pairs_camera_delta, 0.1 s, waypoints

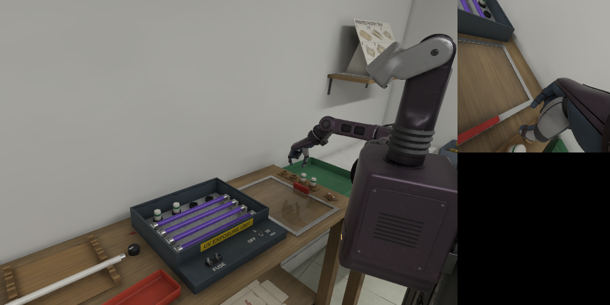R 279 46 1216, -5 93 38, -94 -18 30, 20, tips 12 17 105, 13 62 106, 6 36 62, -8 34 56, -18 33 50. Base. Camera 591, 4 -93 -38

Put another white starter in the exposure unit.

position x=+39 y=+23 z=+35 rotation rx=+0.0 ry=+2.6 rz=+0.5 grip=-1 thumb thumb_x=+0 thumb_y=+0 thumb_z=+0 index index_x=+0 index_y=+0 index_z=+0 middle middle_x=+0 middle_y=+0 middle_z=+0 ring ring_x=+0 ring_y=+1 ring_z=-1 little little_x=+0 little_y=+0 little_z=+0 | base forward=+0 left=+0 turn_left=+0.0
